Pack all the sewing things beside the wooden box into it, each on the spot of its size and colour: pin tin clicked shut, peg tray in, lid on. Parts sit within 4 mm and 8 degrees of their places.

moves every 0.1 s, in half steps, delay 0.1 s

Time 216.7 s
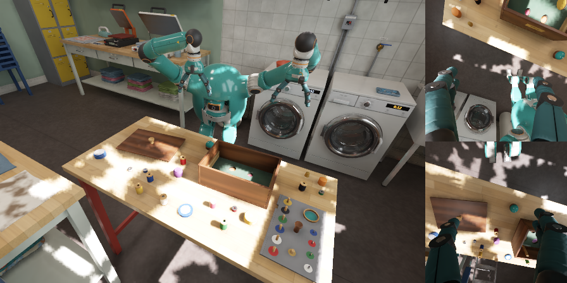C536 R485598492501600500599499484126t500425646i512574647m488574647e424565528 L590593460500600500401500515126t500575645i512426647m488426647e622569517

hold
R500494500e499510488 L500494500
R500478502e502522468 L500478502e498480504
R502462502498500500500e508520460 L500460502498500500500e498464506
R500450502e510498471 L500448502e496456504
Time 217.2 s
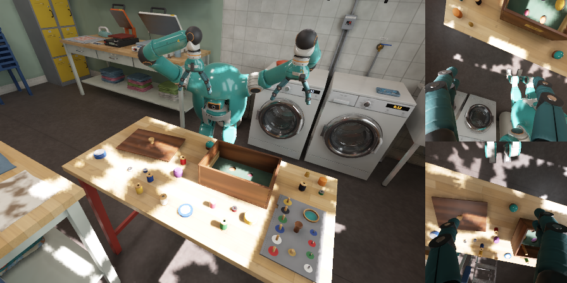C536 R485595492501600500599499484126t500425646i512574647m488574647e424567525 L590589460499600499401500515126t500575645i512426647m488426647e622567518

R500444502e512472491 L500444502e492454502
R500450502e508460504 L500450502e492456502
R500462500e504462506 L500462500e496462502
R500472498e500466506 L500472498e500466500
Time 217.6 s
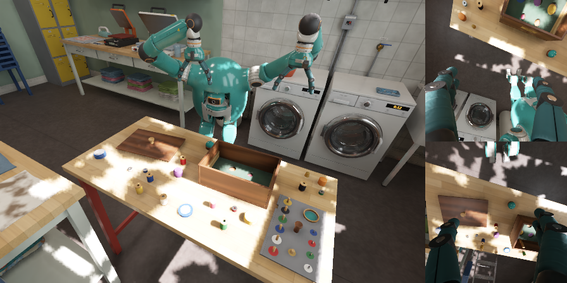C536 R485583493501600499599499484126t500425646i512574647m488574647e426563522 L590578461499600499401500515126t500575645i512426647m488426647e621557518

R500488496502500500500e498474504 L500490494502500500500e502472500
R500502494 L500502494
hold
hold
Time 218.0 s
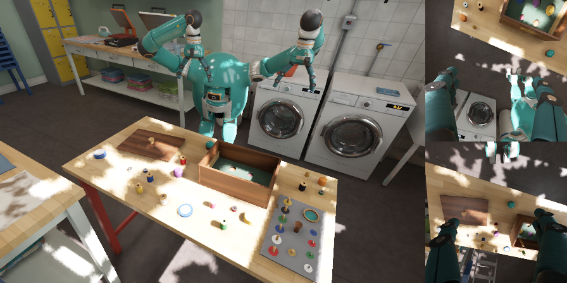C536 R485581492501600500599499484126t500425646i512574647m488574647e426557523 L590576460500600500401500515126t500575645i512426647m488426647e621551518

L500496502
hold
B501501497
B506504490
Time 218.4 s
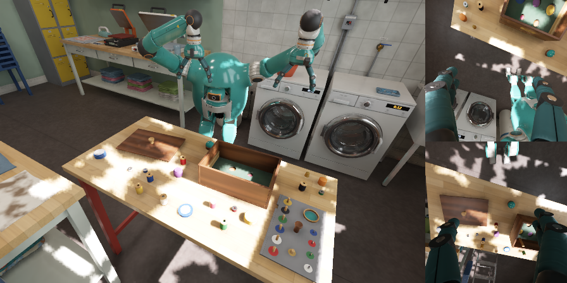C536 R485581492501600500599499484126t500425646i512574647m488574647e426558523 L590576460500600499401500515126t500575645i512426647m488426647e621552518

B512509478
B519514466
B525518456
B530521447
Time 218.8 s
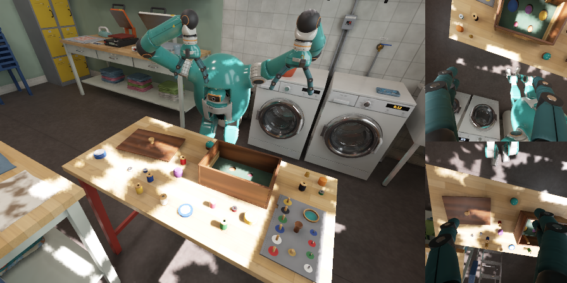C536 R480581489501600499597499476126t500425646i512574647m488574647e424558524 L583575448500600499403500523126t500575645i512426647m488426647e619552507

B534524439
B538526432
B541528427
B542529424
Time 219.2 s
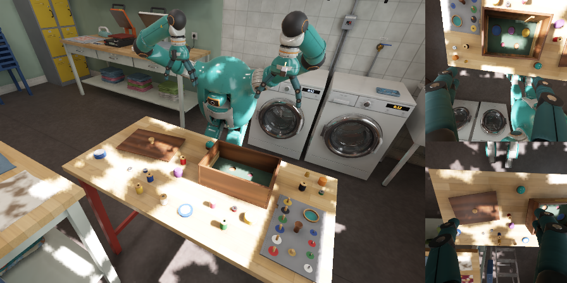C536 R468581481501600499591499458126t500425646i512574647m488574647e420558526 L561575421499600500409500541126t500575645i512426647m488426647e608552474

R498500500 B544529422
B544529423
B542528426
B539526430
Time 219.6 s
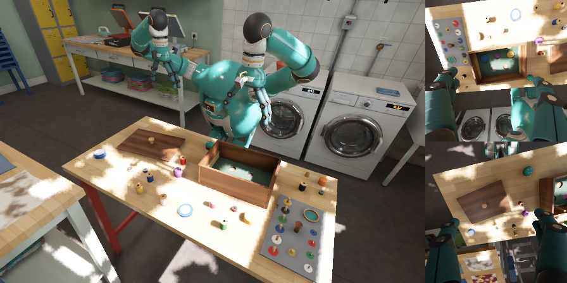C536 R451581474501600499578499438126t500425646i512574647m488574647e415558530 L527576395499600500421500562126t500575645i512426647m488426647e586552436

B536525435
B532523442
B527519450
B522515460
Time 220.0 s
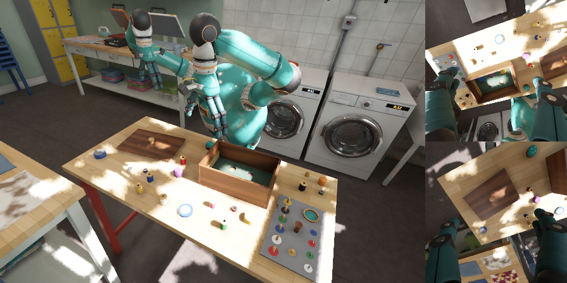C536 R436581473500600499565499424126t500425646i512574647m488574647e411558534 L496576380500600500434500575126t500575645i512426647m488426647e560552408

B516511471
B509507483
hold
hold
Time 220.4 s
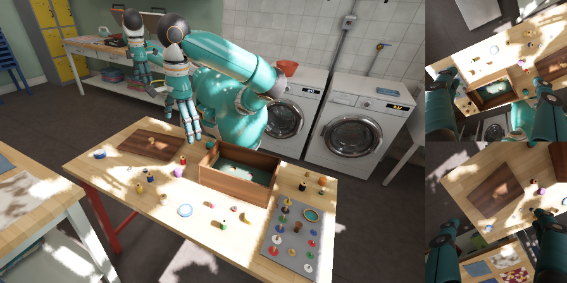C536 R430581473501600499559499419126t500425646i512574647m488574647e410558537 L482576376500600500440500580126t500575645i512426647m488426647e546552397

hold
hold
hold
hold
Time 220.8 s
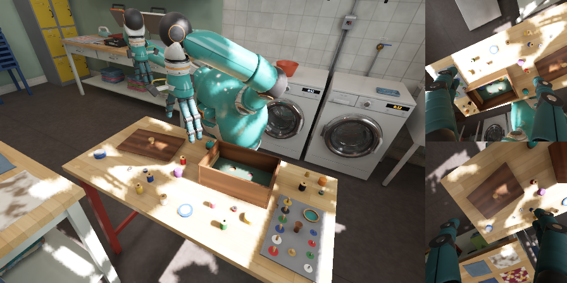C536 R430581473500600499559499420126t500425646i512574647m488574647e410558537 L483576377499600500440500580126t500575645i512426647m488426647e546552397

hold
R500502502 L498500502t500499500i500501500m500501500
R498518504e497500512 L488498509t500491500i500509500m500509500
R498540506e493498526 L475500517t500488500i500512500m500512500
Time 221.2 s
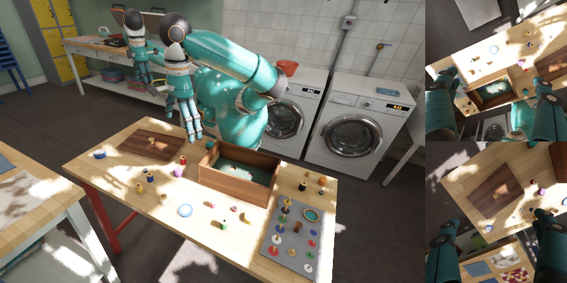C536 R431582473500600499559499419126t500425646i512574647m488574647e410558537 L483576377499600500440500580126t500574646i512427647m488427647e546552397

R497568510e490500537 L456522531500502500500t500489500i500511500m500511500
R497590512e484514535 L442548543t500492500i500511500m500511500
R497604512 L436566546500502498500t500494500i500511500m500511500
R497606512 L434570546498504498500t500494500i500511500m500511500
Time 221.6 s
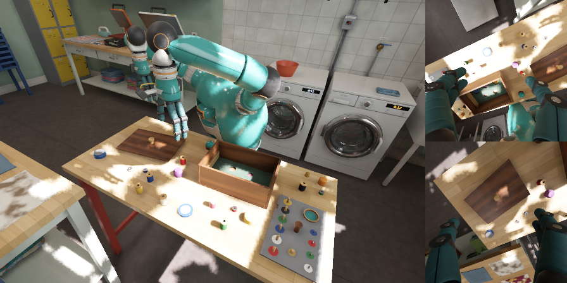C536 R430598476500600500559500419126t500425646i512574647m488574647e408559543 L473582384500600500441500581101t500560646i512442647m488442647e541552397

R497606512 L436572546t500494500i500511500m500511500
R497606512 L439572547500502502500t500493500i500511500m500511500
R497606512 L438574545500502502500t500492500i500511500m500511500e454510503
R499602512 L438576543500502500500t500492500i500511500m500511500e448510507
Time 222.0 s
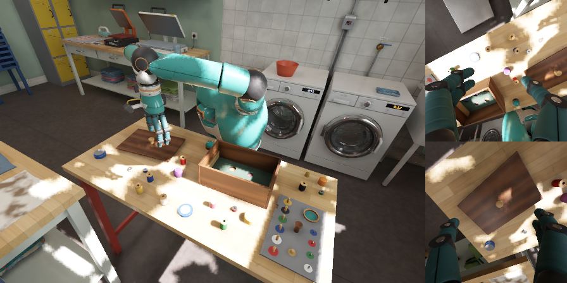C536 R429621478500600499559499419126t500425646i512574647m488574647e402570547 L458598394500600499443501582080t500553646i512456647m488456647e532554397

R499588510 L438576545500504500500t500491500i500512500m500512500e444514507
R498570506 L440576545t500491500i500512500m500512500e442518509
R498550504 L440574543500502500500t500491500i500512500m500512500
R498538504 L440578543500502500500t500489500i500506500m500506500
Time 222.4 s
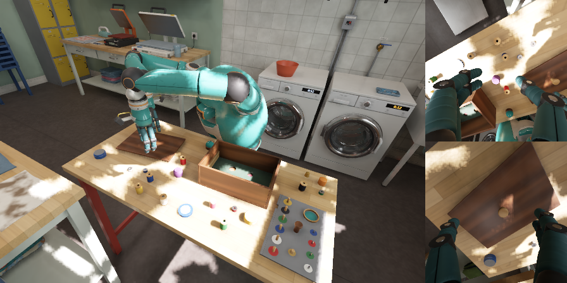C536 R429640480500600499559499419126t500425646i512574647m488574647e399578549 L445615404501600498445502583055t500542646i512470647m488470647e520557399

R498524502 L438574543t500488500i500506500m500506500
R500516500 L438576545500502500500t500487500
R500508500 L440576543500504500500t500497499i500504499m500504499
R500502500 L442578543t500489496i500510497m500510497
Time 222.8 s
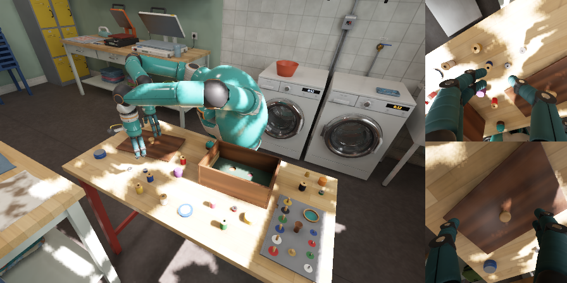C536 R429644480500600499559499419126t500425646i512574647m488574647e398582549 L431632414502600498446502584035t500528646i512476647m488476647e505564403

L442578543498502500500t500496499i500502499m500502499e436538536
L444576541t500490498i500505499m500505499e434542540
L452568535500502500500t500501501i500496501m500496501e448542533
L463558526500502502500t500502501
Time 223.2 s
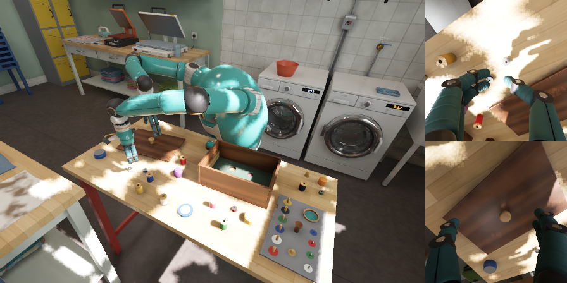C536 R429644480500600499559499419126t500425646i512574647m488574647e398582549 L419648423502600497447503585021t500520644i512482645m488482645e490573410

L477542517
L487528511
L492520504
L498516500
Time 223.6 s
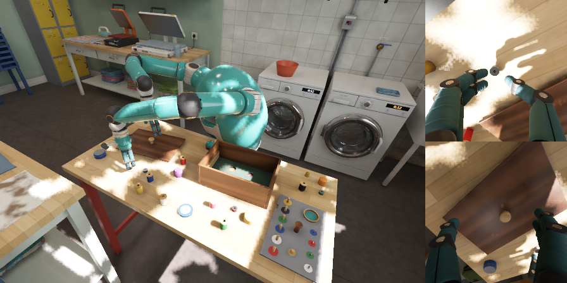C536 R429644480500600499559499419126t500425646i512574647m488574647e398582549 L414657426502600497448503585028t500523645i512478646m488478646e484580415

L500508500
hold
hold
hold
hold
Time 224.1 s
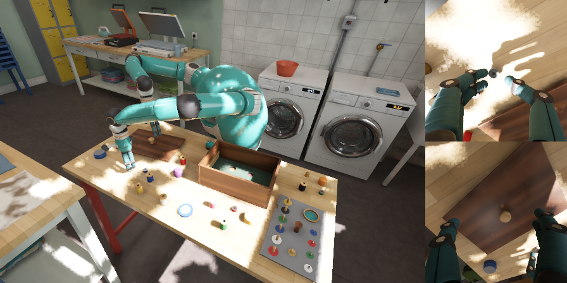C536 R429644480500600499559499419126t500425646i512574647m488574647e398582549 L414659426501600497448503585028t500523645i512478646m488478646e484581415

L498510496t500496501i500504501m500504501
L498520492
L500524494t500495500i500505500m500505500
L500518498t500494500i500506500m500506500
L500510500t500494500i500506500m500506500
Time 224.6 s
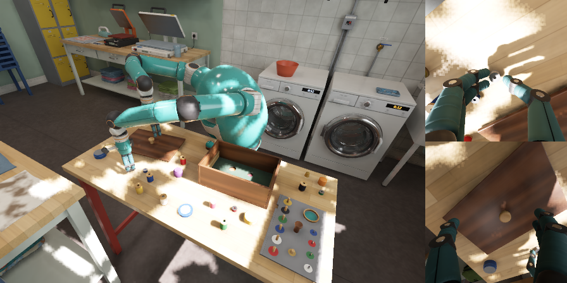C536 R429645480500600499559499419126t500425646i512574647m488574647e398582549 L414662425502600497448503585021t500520646i512482647m488482647e483583415

Lt500495500i500505500m500505500
Lt500499500i500506500
Lt500497499i500502499m500503499
Lt500492497i500505498m500506498
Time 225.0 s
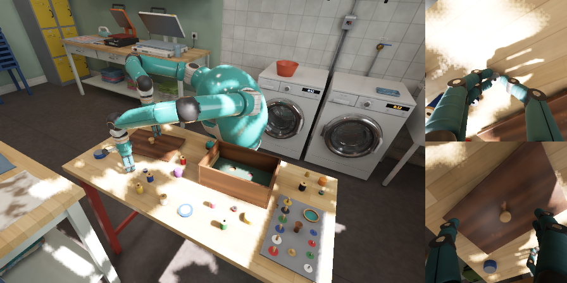C536 R429644480500600499559499419126t500425646i512574647m488574647e398582549 L413663425501600497448503585012t500516646i512487647m488486647e483584415

L500498500t500488495i500507497m500508497
L506480498t500488495i500508497m500509497
L514460491500502500500m500510496
L537448476i500509497
